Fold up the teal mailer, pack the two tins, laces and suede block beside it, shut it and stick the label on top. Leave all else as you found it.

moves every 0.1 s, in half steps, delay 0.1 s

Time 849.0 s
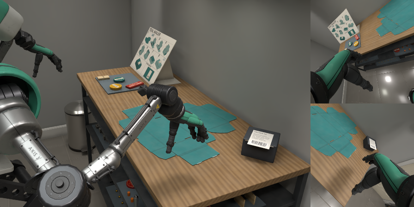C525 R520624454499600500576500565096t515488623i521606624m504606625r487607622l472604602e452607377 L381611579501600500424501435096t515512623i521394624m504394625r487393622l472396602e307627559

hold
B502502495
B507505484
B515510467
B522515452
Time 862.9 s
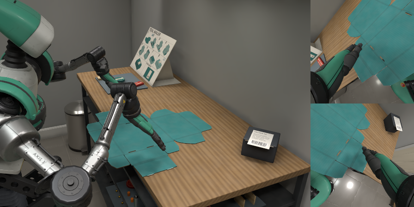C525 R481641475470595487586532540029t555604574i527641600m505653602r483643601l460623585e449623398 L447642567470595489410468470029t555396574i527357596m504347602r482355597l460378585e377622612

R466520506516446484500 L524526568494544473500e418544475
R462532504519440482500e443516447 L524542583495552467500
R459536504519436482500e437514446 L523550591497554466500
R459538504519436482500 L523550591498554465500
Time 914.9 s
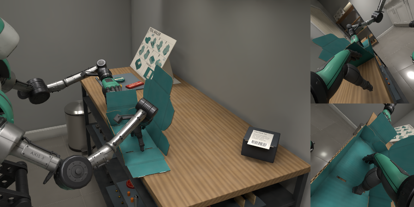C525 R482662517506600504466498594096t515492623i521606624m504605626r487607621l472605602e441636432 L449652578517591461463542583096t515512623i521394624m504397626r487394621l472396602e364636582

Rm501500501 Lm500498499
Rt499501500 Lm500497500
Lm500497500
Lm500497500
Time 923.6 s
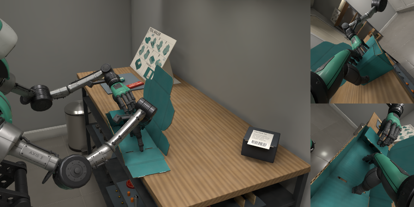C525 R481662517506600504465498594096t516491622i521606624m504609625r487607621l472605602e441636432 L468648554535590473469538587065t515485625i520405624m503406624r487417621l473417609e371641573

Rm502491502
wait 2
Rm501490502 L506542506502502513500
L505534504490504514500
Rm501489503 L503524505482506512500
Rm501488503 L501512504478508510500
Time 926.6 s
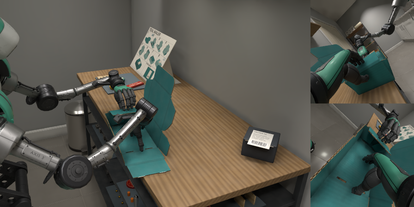C525 R482662517505600504465498594096t517491622i521606624m504605625r487607621l472605602e441636432 L467645554524574438474567570044t515482625i521425626m504423625r487420621l473426609e378638570

Rm499491502 L507508488531498513500i500504499l500501500
Rm499493502 L507512488536500514500t501493499
Rm500495501 L507516493535500513500
Rm500496501 L508524494531500513500i500503500r500501500l500501500
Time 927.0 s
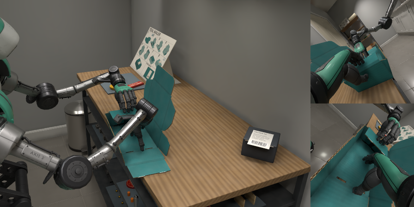C525 R482662517505600505465497594096t514492622i521606624m503601626r487607621l472605602e441636432 L467646553519585451470553580039t515479624i521426625m504424624r487420621l472427609e378637572

Rt500501500m501498501 L510532493529500512500
Rt501500501m501499502 L510542493528496503500m500501501
R505522497m502500502 L509550496527494494500
Rt502500500 L510558501524490486500r500501500
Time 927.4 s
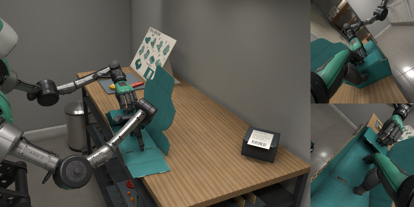C525 R481662517506600505465497594096t514492622i521606624m502601626r487607621l472605602e441636432 L467646553517593468468536587039t516478624i522424625m504424624r487421621l472428609e378635573

Rt502500500m502501501 L509564503523490484500
Rt501499501m503501501 L509564506518492490500
Rt501499501m503502500
Rt502500500m504502500
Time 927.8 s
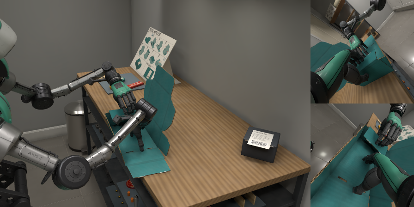C525 R481662517506600505466497594096t515492623i521606624m502603626r487607621l472605602e441636432 L468648552532592478468532589046t516479624i521416625m504419624r487422621l472428609e372639574

Rt502500500m504502500
Rm504503500
Rt501501500
Rm504503500
Rm504503500
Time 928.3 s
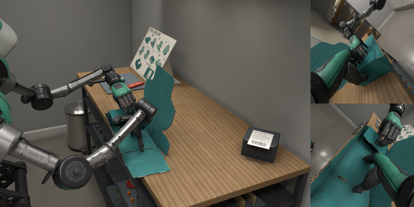C525 R482662516506600504466498594096t515491623i521606624m504605625r487607621l472605602e441636432 L468648553533592478468533589047t516479624i521416625m504418625r487422621l472428609e372640574

hold
Rt502501500m502502501
Rm502502501
Rm501502501
hold
hold
Rm500502501
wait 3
L505540504502494496500t500496500
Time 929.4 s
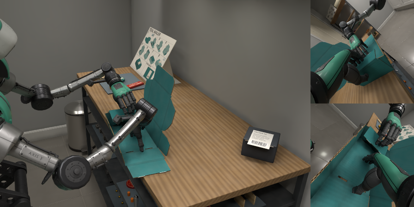C525 R482662516506600505465498594096t516491623i521606624m505606626r487607621l472605602e441636432 L468648553533592478468533589047t516479624i521416625m504418625r487422621l472428609e372640574

Rm500502500 L501526504495488482500t499499500i500511500m501506500l500497500
L498514504491486472500t500504500i500506500m500503500r500498500l500492500
L498502504490486471500t500506500i500504500m500501500r500497500l500491500
L495498503488484467500t501506501l500492500
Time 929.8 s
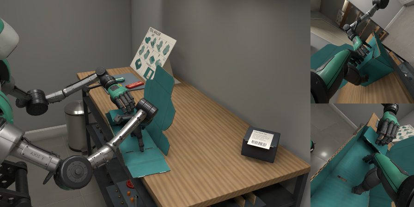C525 R482662517505600504465498594096t517491623i521606624m506606625r487607621l472605602e441636432 L468648552551582474468546583050t514484624i521417625m504420625r487421621l472421609e362648571

Rm498503500 L494498502487482466500t501505501i500504500l500496500e443538473
Rt499501500m497503500 L491504501489482466500
Rm497503501 L491510501489480466500t501500500i500503500
Rt498501500m497502501 L490514499489478466500
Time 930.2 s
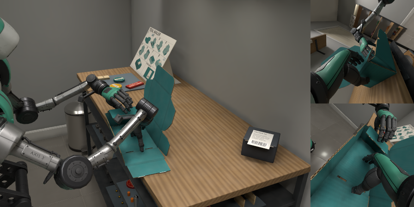C525 R482662517505600504465498594096t517490622i521606624m505607625r487607621l472605602e441636432 L467647553570567475471559576055t514489625i521420626m504419625r487419621l472417609e354653567

Rm497501501 L493514500490480468500t501494500i500503500m500502500r500504500l500504500
L496510501494488480500t501492500i500503500r500506500l500506500
Rt497502500m498499501 L500508500497494492500t501492499
L503504501t502493499i500504499m500503499r500504500l500504500
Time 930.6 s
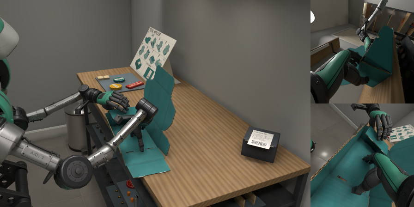C525 R482662517505600504465498594096t517490622i521606624m504608625r487607621l472605602e441636432 L465647553583552480474568569049t514486625i521422626m504421625r487424621l472422609e345661556

Lt502493499i500505499r500504500l500504500
Rm498498501 Lm500503500
Rt497502500
Lt502496500i500502500
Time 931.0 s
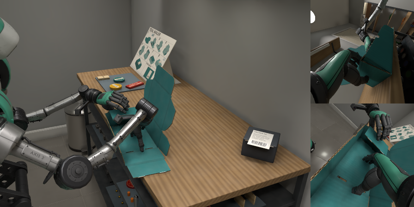C525 R482662517505600504465498594096t517490622i521606624m504608625r487607621l472605602e441636432 L465647553583551480474568569045t514484624i521424625m504424625r487428621l472426609e345661556

Rt496502500 Lt502497500i500501500
Rm498497502 Lt502498500m500499500
hold
Lt502498500i500500501
Rm499497501 Lt502499500
Rm499496501
Li500501499
Lt501499500
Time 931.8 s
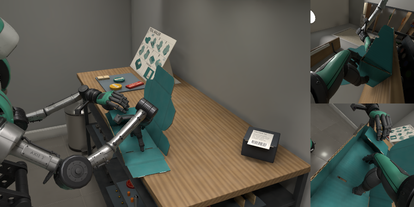C525 R482662517505600504465498594096t515490622i521606624m504608625r487607621l472605602e441636432 L465647553583551480474568569047t514485624i521424625m504424625r487428621l472426609e345661556

Rt498502501m499496502
Rt499502501
Rm499495502
Rt499505502i500498501m499491502r500497500l500497502
R503498498494506502500t499506501i500496501m499490501r500495500
R503462501494512502500m499490501
R501418504497526499500t500502501m500491501 Li500501500
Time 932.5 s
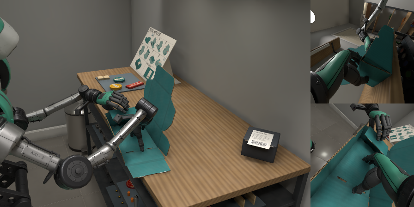C525 R482662517505600503466499594096t514493624i521604625m503605626r487604621l472602603e441636432 L465648553583552480474568569047t514485624i521423625m504424625r487428621l472426609e345661556

R495384511499540498500t501497501m501501500
R490372514503554501500t501496500m501504499
R488368518507562500500m501505499
R485368517512566499500
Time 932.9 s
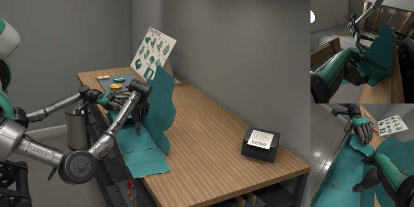C525 R481641519505600501492499600091t515493624i521598627m504599626r487602621l472602604e444631433 L466648553583552480474568568047t515485624i521423625m504424625r487428621l472426609e345661556

R482366517516566499500
R481366515518568498500
R481366518518568498500
R493378522518562498500
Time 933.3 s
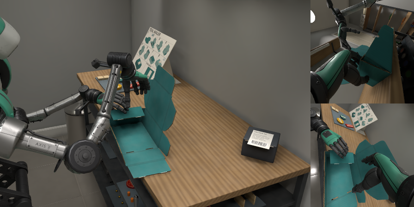C525 R478613522509599508538489592093t515492624i521598627m504602625r487602621l472602604e447624437 L466648553583552480474568568047t515485624i521423625m504424625r487428621l472426609e345661556

R512398525515552497500e518426538
R546430532512538497500e519424521
R582460539509524496500e514430510
R601490543507514496500e504452517
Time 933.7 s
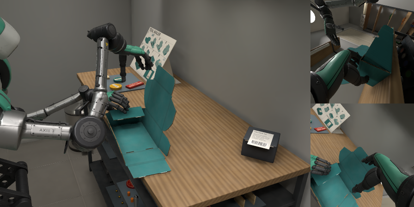C525 R481592528515598514569479569093t515492624i521598627m504602625r487602621l472602604e451610445 L466648553583552480474568568047t515485624i521423625m504424625r487428621l472426609e345661556

R603512542504508495500e498472523
R583538533502504496500 Li500501500
R555558521503502498500
R517564508 L500500500
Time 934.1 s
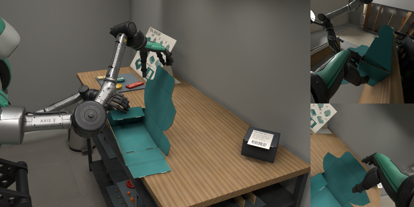C525 R501593536519597515574476563093t515492624i521598627m504602625r487602621l472602604e451602449 L466648553583552480474568568047t515485624i521423625m504424625r487428621l472426609e345661556

R487556495
R457536486
R438520479i500504499
R426504475i500505498
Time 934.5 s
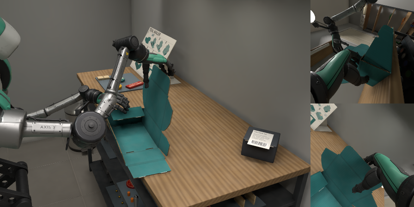C525 R499603536519597517574474563093t515492624i521598627m504602625r487602621l472602604e451610446 L466648553583552480474568568047t515485624i521423625m504424625r487428621l472426609e345661556

R422498473i500506498
R420500474
R422504473498500501500
R423512475e495518479
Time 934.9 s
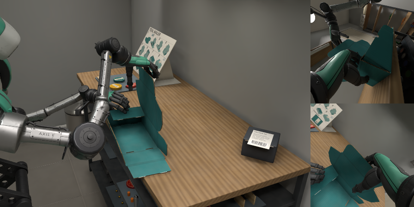C525 R484604531520596517573474563095t515492624i521601626m504602625r487602621l472602604e450616441 L466648553583552480474568568047t515485624i521423625m504424625r487428621l472426609e345661556

R423518475
R426524475
R427532477
R431538479
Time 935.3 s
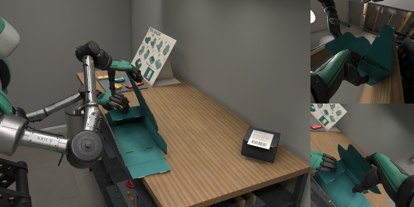C525 R468607525520596517574474562095t515492624i520602625m504602625r487602621l472602604e449621436 L465648553583552480474568568047t515485624i521422625m504424625r487428621l472426609e345661556

R434544481i501502498
R439550481i501502498 L501500502500500500500
R439554481i502502498
R454542485i502503498
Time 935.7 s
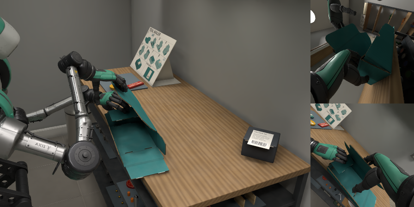C525 R454615521520597517574474562096t515492624i520603625m504602625r487602621l472602604e446628433 L466648553583552480474568568047t515484624i521422625m504424625r487428621l472426609e345661556

Ri502503498 L500502500t500502500i500498500m500496500r500491500l501491500
Ri502504498
Ri501504498 Li500498500
Ri501504497
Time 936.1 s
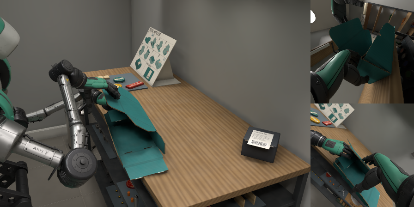C525 R448621519519597517574474563096t515492624i521604625m504602625r487602621l472602604e444631431 L465648553583551480474568568050t515486624i521419625m504421625r487422621l473419610e345661556

Ri501504497
hold
R500502500500500500500i501500500 Li500501501
Ri499496503 Li500502501
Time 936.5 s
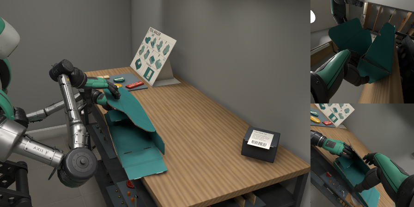C525 R448621519519597517574474563096t515492624i522608622m504603625r487602621l472602604e444631431 L466648553583552480474568568052t515486624i521418625m504420625r487419621l473417609e345661556

Ri499494503
hold
Ri499494502m500498500
Ri499494502m500499500 Li500502499
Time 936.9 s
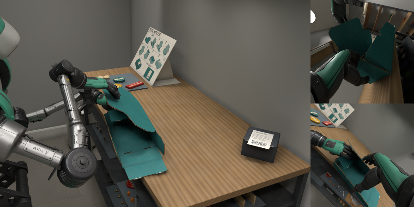C525 R448621519520597517574474563096t515492624i522605624m504603625r487602621l472602604e444631431 L465648553583551480474568568052t515486624i521419626m504420625r487419621l473417609e345661556

Li500503499
Ri499494502
R500500500
Rm500501500 Li500503500
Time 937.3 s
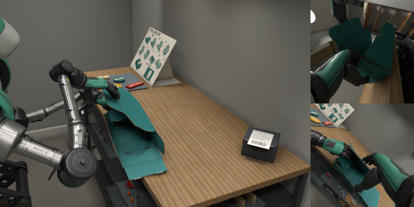C525 R448621519520597517573474563096t515492624i521603625m504602625r487602621l472602604e444631431 L465648553583551480474568568052t515486624i521419625m504420625r487419621l473417609e345661556

Ri499495501
hold
Li500504500
hold
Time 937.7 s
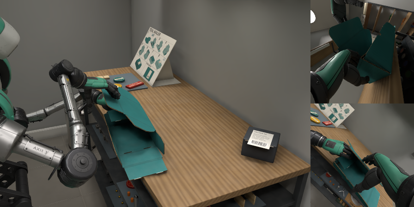C525 R448621519520597517574474563095t515492624i521601625m504602625r487602621l472602604e444631431 L465648553583551480474568568052t515486624i521419625m504420625r487419621l473417609e345661556

Ri500497501
Li500504500
hold
hold
Li500505500
Ri501497501
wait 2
R511470519502500496500
R517440537506500491500e518464538
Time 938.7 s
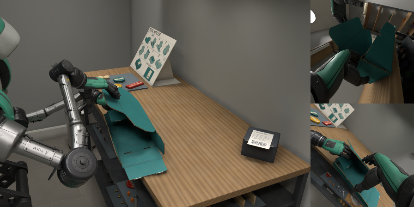C525 R449620519520597517574474563095t515492624i521602626m504602625r487602621l472602604e444631431 L466648553583551480474568568052t515486624i521420626m504420625r487419621l473417609e345661556

R504424531509500489500
R481430508511500488500
R452454482509500489500i500499500
R438490465 Li500502500
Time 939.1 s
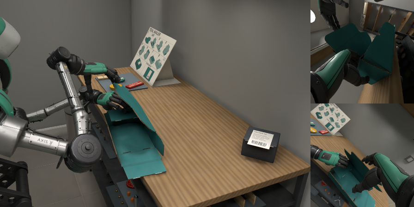C525 R448606524527593523571464560094t515492624i521600626m504603625r487602621l472602604e447624438 L466648553583552480474568568051t515486624i521422625m504420625r487419621l473417609e345661556

R459532465498502504500i500502499
R501562473490502514500i500503499 Li500499500
R550584485481504522500
R578588494477504527500e493522457
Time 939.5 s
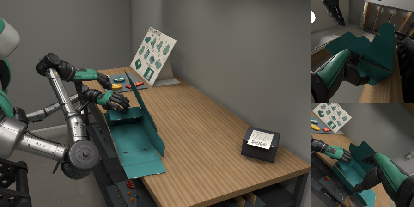C525 R443614517523595520573469561095t515492624i521601625m504603625r487602621l472602604e446628436 L465648553583552480474568568051t515487624i521422626m504420625r487419621l473417609e345661556

R558560497483504518500 Li500499499
R523524499
R503502501500500500500 Li500499500
hold
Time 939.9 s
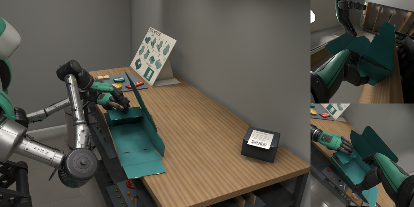C525 R452624517513599510577483561096t515492624i521602625m504603625r487602621l472602604e445631430 L466648553583552480474568568052t515487624i521421625m504420625r487419621l473417609e345661556

hold
Li501500500
hold
R497498499
hold
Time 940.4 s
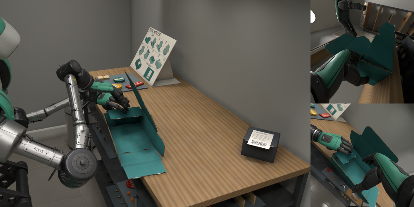C525 R452624517513599511577483562096t515492624i521602625m504603625r487602621l472602604e445631430 L466648553583552480474568568052t515487624i521419625m504420625r487419621l473417609e345661556

hold
R500498500
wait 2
R509544503491502511500 Li499500500
R519588507481504525500 Li499500501
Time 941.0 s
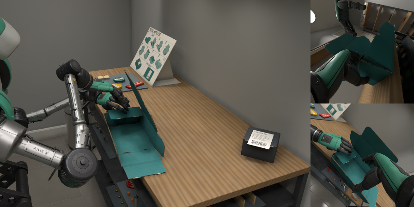C525 R452624517513599510577483561096t515492624i521602625m504603625r487602621l472602604e445631430 L466648553583552480474568568052t515487624i521419625m504420625r487419621l473417609e345661556

R527610511475504534500
R531602513472502538500
R529592514474502537500 Li500502500
R528582513476502533500
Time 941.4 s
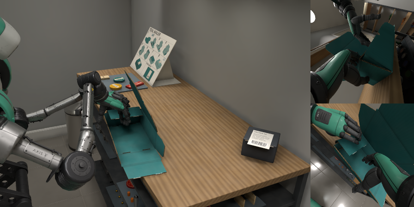C525 R457646518488599491579515560096t515492624i521602625m504603625r487602621l472602604e442635432 L466648553583552480474568568053t515487624i520419626m504420625r487419621l473417609e345661556

R524568510482500524500
R519554507488500515500 Li501502499
R509530503494500506500
R502514499497500502500
